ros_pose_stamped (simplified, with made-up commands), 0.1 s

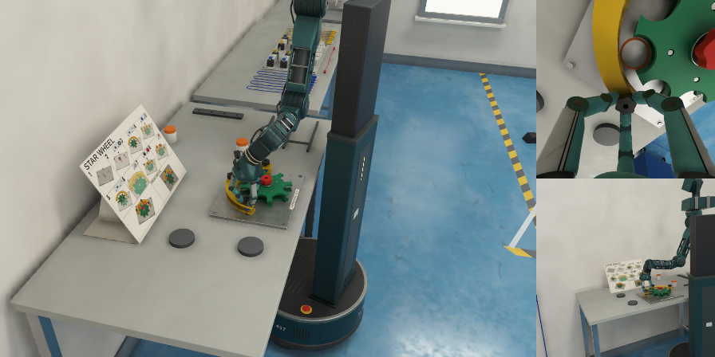R 63 430 71, 0 0 -100, -92 -40 0, 23, tips 0 -20 152, 18 10 152, -17 10 152. Base. Camera -635 1573 1053, 40 -73 -56, -87 -49 2
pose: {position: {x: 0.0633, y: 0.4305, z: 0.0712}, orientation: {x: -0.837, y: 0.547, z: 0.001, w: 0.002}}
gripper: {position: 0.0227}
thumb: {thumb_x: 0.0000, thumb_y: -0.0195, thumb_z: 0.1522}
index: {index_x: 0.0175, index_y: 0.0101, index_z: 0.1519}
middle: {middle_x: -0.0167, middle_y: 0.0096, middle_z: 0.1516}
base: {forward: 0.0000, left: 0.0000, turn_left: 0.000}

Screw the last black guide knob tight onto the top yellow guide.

pose: {position: {x: 0.0620, y: 0.4302, z: 0.0720}, orientation: {x: -0.696, y: 0.718, z: 0.000, w: 0.002}}
gripper: {position: 0.0080}
thumb: {thumb_x: 0.0000, thumb_y: -0.0007, thumb_z: 0.1432}
index: {index_x: -0.0042, index_y: -0.0027, index_z: 0.1390}
middle: {middle_x: 0.0032, middle_y: -0.0023, middle_z: 0.1397}
base: {forward: -0.0001, left: 0.0000, turn_left: 0.000}
